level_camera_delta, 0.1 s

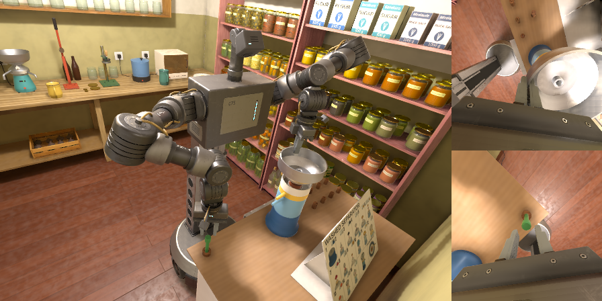R 13 692 529, 0 100 0, -100 0 -3, 34. L 332 480 779, 0 100 1, 7 1 -100, 2. Base. Camera 1685, 6 55 83, 99 -11 0

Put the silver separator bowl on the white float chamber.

R500500500500500500500 L500501500499500500498
